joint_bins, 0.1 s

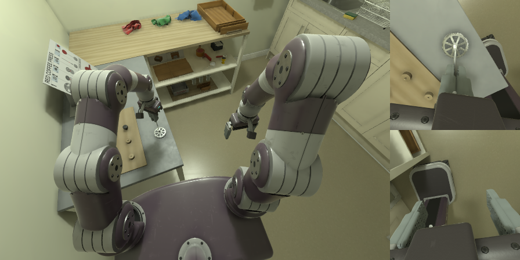R joints 19 2 22 127 0 29 -19, 309 -274 205, 0 0 -100, 0 -100 0, 94. L joints -14 38 18 79 0 45 -24, 510 80 151, -1 0 -100, -61 -80 0, 5. Torso joints 785. Base. Camera 8 -16 796, 51 -11 -85, -22 -98 0

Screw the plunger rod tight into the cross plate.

128 128 128 128 128 128 128 255 128 128 128 128 128 128 83 0 128 128 128 128
